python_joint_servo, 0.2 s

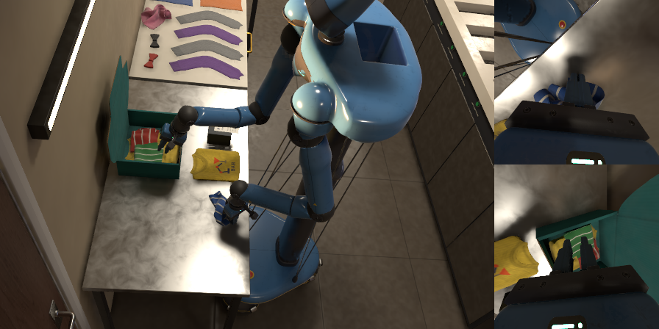R joints -25 8 103 -10 -89 113, 534 -50 202, 41 0 -91, 91 0 41, 19. L joints -24 -29 106 0 -78 -24, 228 150 13, 0 0 -100, 74 67 0, 2. Torso joints 813. Base. Camera 388 1124 1653, -11 -61 -79, -99 0 13
right.servo_j([-0.429, 0.148, 1.797, -0.172, -1.560, 1.970])
right.gripper.move(0.019)
left.servo_j([-0.421, -0.499, 1.854, -0.004, -1.353, -0.412])
left.gripper.move(0.002)
torso.move(0.813)
base.move(0.000, 0.000, 0.000)

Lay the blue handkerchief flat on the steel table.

left.servo_j([-0.421, -0.497, 1.847, -0.004, -1.351, -0.411])
left.gripper.move(0.004)
